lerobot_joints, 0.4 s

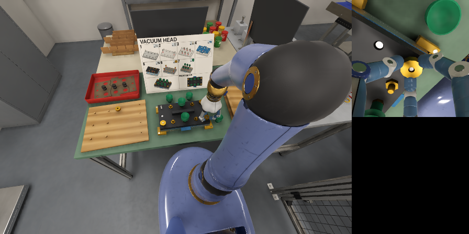R joints 9 2 -4 134 0 44 164, 351 -69 63, 0 0 -100, -100 -4 0, 23, tips 0 -18 145, 17 10 146, -17 10 147. Torso joints 445. Base. Head -9 57. Camera 9 141 635, 53 -8 -84, -15 -99 0
{"j1.pos": 9.0, "j2.pos": 1.8, "j3.pos": -4.4, "j4.pos": 133.9, "j5.pos": 0.0, "j6.pos": 44.4, "j7.pos": 164.0, "grip.pos": 16, "thumb_x.pos": 0.0, "thumb_y.pos": -18.5, "thumb_z.pos": 145.5, "index_x.pos": 17.4, "index_y.pos": 9.9, "index_z.pos": 146.2, "middle_x.pos": -17.1, "middle_y.pos": 9.8, "middle_z.pos": 146.7, "t1.pos": 444.9, "forward.pos": 0.0, "left.pos": 0.0, "turn_left.pos": 0.0, "pan.pos": -8.6, "tilt.pos": 57.4}

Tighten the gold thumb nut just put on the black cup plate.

{"j1.pos": 9.1, "j2.pos": 1.7, "j3.pos": -4.5, "j4.pos": 133.8, "j5.pos": 0.0, "j6.pos": 44.6, "j7.pos": 162.0, "grip.pos": 7, "thumb_x.pos": 0.0, "thumb_y.pos": -19.5, "thumb_z.pos": 145.6, "index_x.pos": 18.4, "index_y.pos": 9.9, "index_z.pos": 146.3, "middle_x.pos": -18.2, "middle_y.pos": 9.9, "middle_z.pos": 146.7, "t1.pos": 445.0, "forward.pos": 0.0, "left.pos": -0.1, "turn_left.pos": 0.0, "pan.pos": -8.5, "tilt.pos": 57.2}
